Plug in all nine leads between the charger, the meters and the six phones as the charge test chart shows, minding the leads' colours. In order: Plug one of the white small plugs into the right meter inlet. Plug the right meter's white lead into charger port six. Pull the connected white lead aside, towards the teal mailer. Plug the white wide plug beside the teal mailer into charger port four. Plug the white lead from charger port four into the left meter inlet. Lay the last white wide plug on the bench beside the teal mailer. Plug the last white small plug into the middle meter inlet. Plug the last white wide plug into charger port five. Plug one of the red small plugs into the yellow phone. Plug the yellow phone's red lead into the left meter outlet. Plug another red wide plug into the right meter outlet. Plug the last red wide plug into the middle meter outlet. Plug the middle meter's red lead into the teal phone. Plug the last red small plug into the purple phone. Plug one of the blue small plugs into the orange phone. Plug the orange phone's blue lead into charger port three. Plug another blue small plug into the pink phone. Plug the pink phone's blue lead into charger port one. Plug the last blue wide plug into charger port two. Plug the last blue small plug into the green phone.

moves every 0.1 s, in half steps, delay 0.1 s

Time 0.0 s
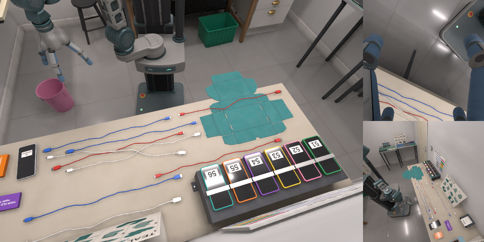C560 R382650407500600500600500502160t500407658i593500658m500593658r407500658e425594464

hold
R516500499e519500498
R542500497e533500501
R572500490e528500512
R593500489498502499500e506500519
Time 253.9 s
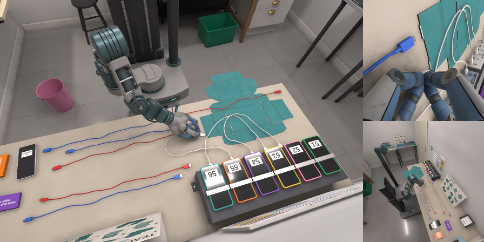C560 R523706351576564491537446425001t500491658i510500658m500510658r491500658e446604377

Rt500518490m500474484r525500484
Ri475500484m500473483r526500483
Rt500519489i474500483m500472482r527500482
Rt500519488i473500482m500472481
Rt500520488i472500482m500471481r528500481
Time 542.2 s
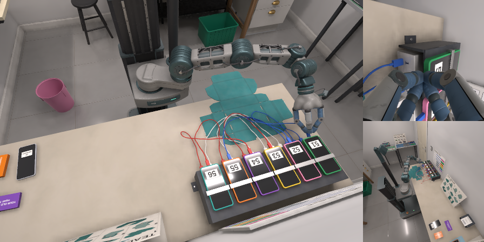C560 R646683345524565428447447434002t500489660i511500659m500510659r488500660e569644413

hold
hold
R490504475e495492488
R488504476e493476487
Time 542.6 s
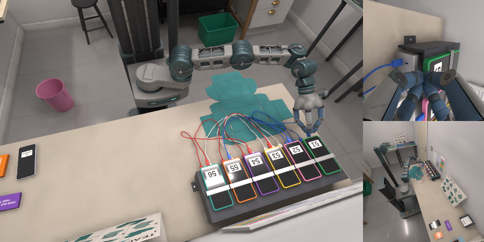C560 R646683345524565428447446434002t500489660i511500659m500510659r488500660e569643413

R487504478
R484504478
R484504478
R484504478
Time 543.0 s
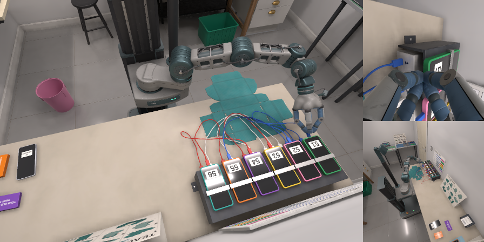C560 R645683345524565428447446434002t500489660i511500659m500510659r488500659e567638413

R484504478
R483502480
hold
hold
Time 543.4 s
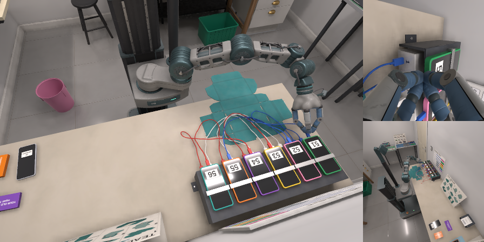C560 R644684345524565428447446434002t500489660i511500659m500510659r489500659e566635413

hold
R488502480
hold
R488502483
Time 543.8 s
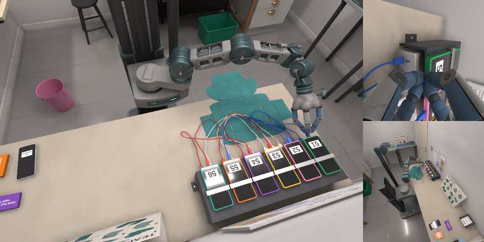C560 R644684345524565428447446434002t500489660i511500659m500510659r489500659e566635413

R488502485
R487502487
R488502487
R490502488
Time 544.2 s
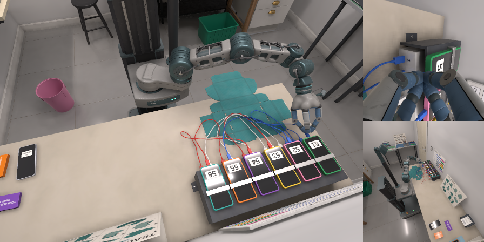C560 R643684346524565427447446435001t500489660i511500659m500510659r489500659e566634413

R492502489
hold
hold
hold
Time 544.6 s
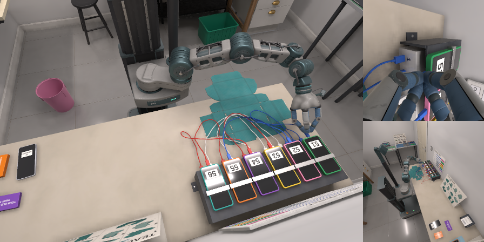C560 R643684346523565427446446435001t500490660i511500659m500510659r489500659e566634413

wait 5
Rt500510495i488500494r512500494
Ri489500494
Rt500509495m500490494r511500494
hold
hold
R496500491
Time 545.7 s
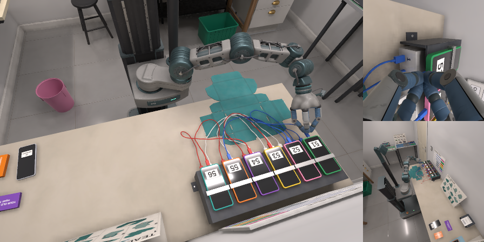C560 R643684346523564427446446435001t500490659i511500659m500510658r489500659e566634413

R496500494i490500494m500490495
R496502496t500508495m500491495r510500494
R496502498t500506496i493500496m500494496r507500496
R498500499
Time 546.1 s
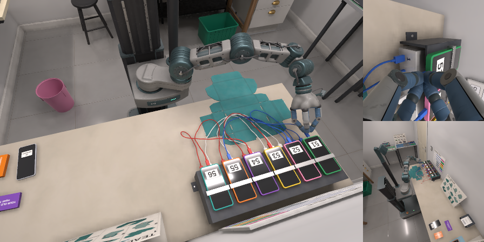C560 R643684346523564427446446435001t500490659i511500659m500510658r489500659e566635413

R500500500i494500496r507500496
Rt500506497m500494497
hold
hold
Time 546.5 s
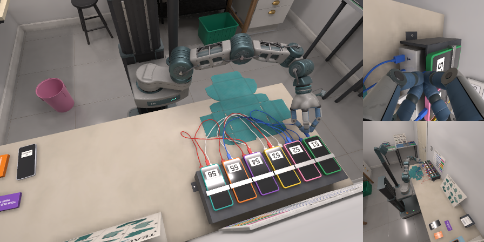C560 R643684346523564427446446436002t500490658i511500658m500510658r489500658e567635413

Rt500505497r507500497
Rr506500497
hold
Ri494500497
Rm500495497
hold
hold
Rt500504498
hold
Ri495500497
hold
hold
R500500500
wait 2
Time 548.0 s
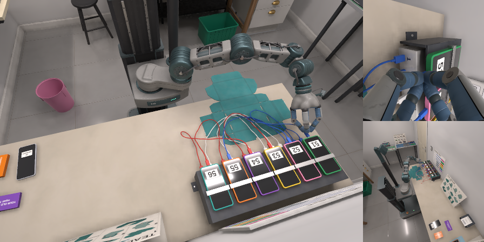C560 R643684346523564427446446436002t500490658i512500658m500511658r489500658e567636414

hold
R501500498r505500496
R500500496
R499500493r505500497
R498500490
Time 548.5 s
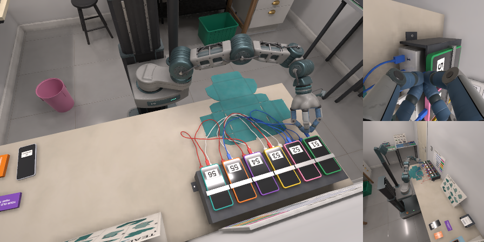C560 R643684345523564427446446436002t500489658i512500658m500510657r488500657e567636413

R499500488t500507497i491500496m500492496r510500496
R497500487t500508496i490500495m500491495
R497500487r511500495
Rt500509496i489500495m500490496
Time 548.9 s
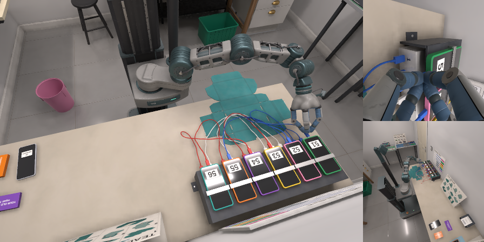C560 R643684345523565427446446435002t500490658i511500658m500510657r488500658e567636413

R498500486r512500495
hold
Rm500490495
Rt500510496i488500495
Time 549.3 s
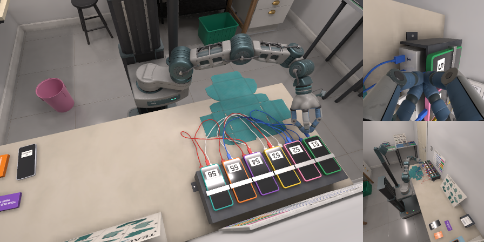C560 R643684345523565427447446435001t500490659i511500658m500510658r488500659e567636413

R498500481i489500495
R499500479i488500495m500489495
hold
R497500476
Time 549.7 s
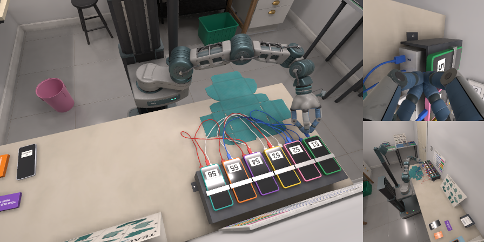C560 R643684345523565428447446435001t500490659i511500659m500510658r488500659e567636413

R496500473
R497498471
R496498469
R495498466
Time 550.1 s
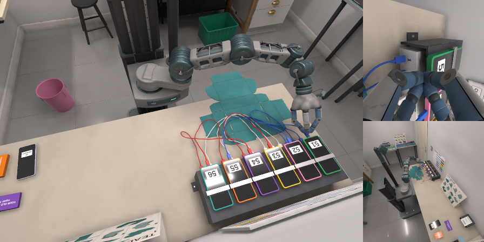C560 R644684345523565428447446434002t500489660i511500659m500510659r488500659e567636412

hold
hold
R494498463495506497500
R492498458493508496500
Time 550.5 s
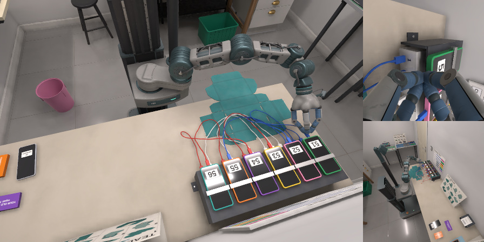C560 R644684345523565428447446434002t500489660i511500659m500510659r488500659e567636412

R489500454
R489498452
R487498446
R486500444
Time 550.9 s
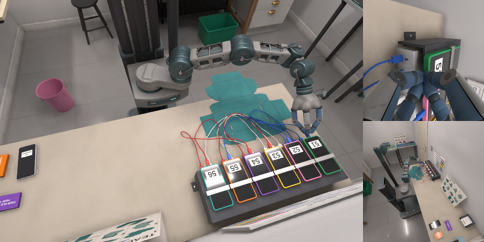C560 R643683344523565428446446435003t500488660i511500659m500510659r488500659e567636412

R488502444
R488502444
R488502444
hold
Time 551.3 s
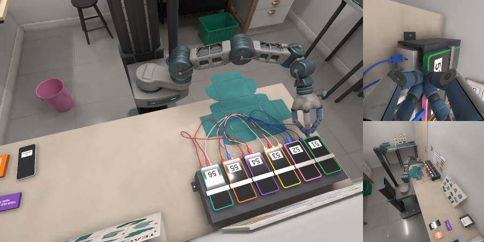C560 R643683344523565428447447434003t500488660i511500659m500510659r488500659e566635411

R488504444
R488504444
hold
R489504450
R490504461
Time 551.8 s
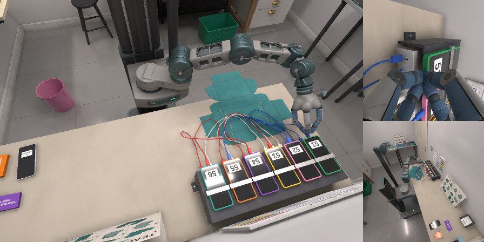C560 R643683344524566428447447434003t500488660i511500659m500510659r488500659e566635411

R494504472494504499500
R495504484
R497502492t500510495i490500494m500491495r512500494
R499502497498502499500t500503496i497500496m500498497r504500496
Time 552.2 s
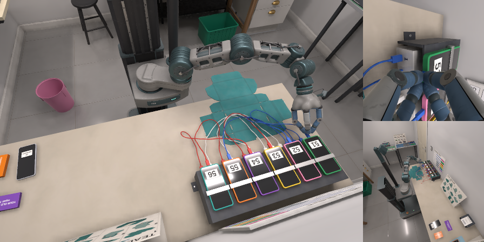C560 R643683344523565427446446435002t500488660i511500659m500510659r488500659e567635412

R500502500t500495497i506500498m500507498r496500498
R499500502t500492498i508500499m500509499r492500499
R500498504t500492499i507500500m500508500
R501492512
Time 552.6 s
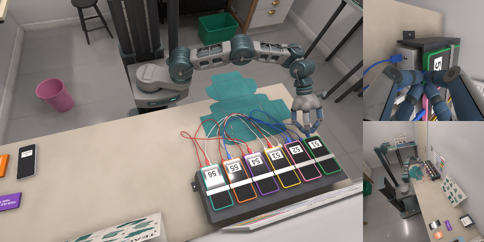C560 R643683344523565427445446436014t500483657i516500657m500516657r484500657e567636413

R498484517t500498500
R495474524
R488462532
R479452541499502502500
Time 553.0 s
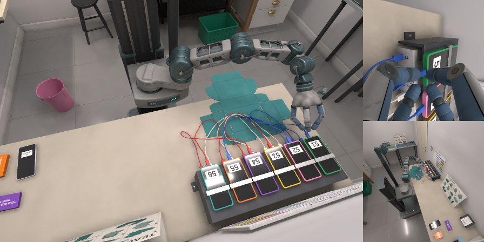C560 R643679348523564427445446436020t500480657i519500658m500519658r480500658e566632416

R468444551499504502500
R454440560500504500500
R438442561t500488501i513500500m500513500r488500500
R423450555t500476501i525500500m500525500r476500500
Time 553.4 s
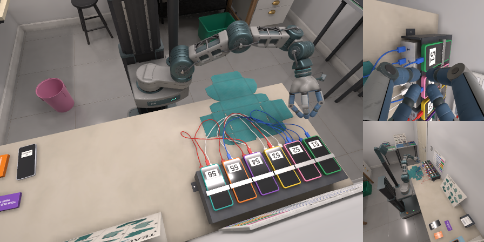C560 R635667360522564426445446437021t500480657i519500658m500520658r480500658e558619422

R412462550t500478500r477500500
R405468542
R402472538
R404478534
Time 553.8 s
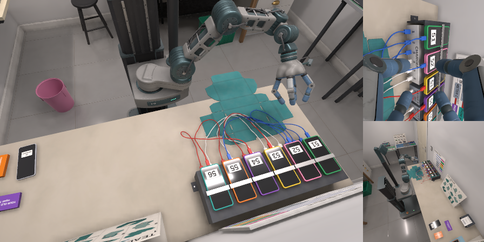C560 R617659370522564426445446437068t500456657i543500658m500543658r457500658e539603424

R414484528
R432492519
R456496511
hold
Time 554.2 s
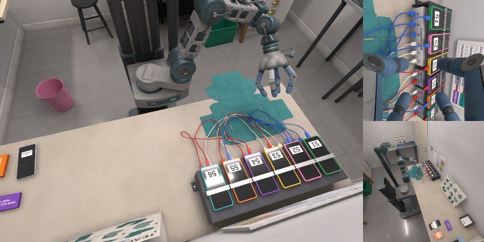C560 R601656376522564426444446437069t500456657i544500658m500544658r456500658e526597424

R495500502
hold
hold
hold
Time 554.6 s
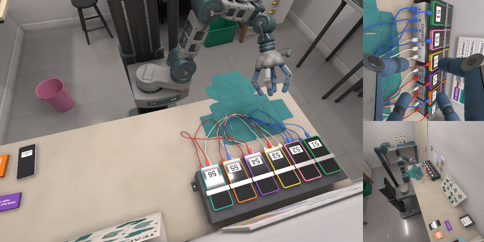C560 R600656376521564426444446437069t500456657i544500658m500544658r456500658e526597424

hold
hold
hold
hold
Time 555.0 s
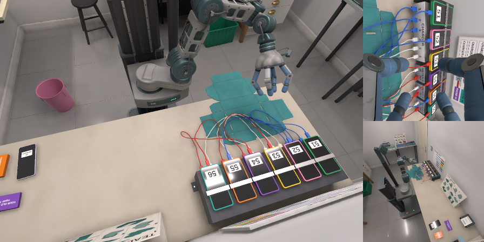C560 R600656376521564426444446437069t500456657i544500658m500544658r456500658e526597424

hold
hold
hold
hold
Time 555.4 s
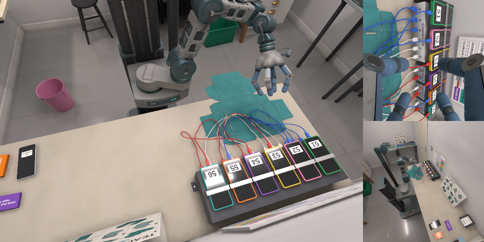C560 R600656376521564426444446437069t500456657i544500658m500544658r456500658e526597424

done
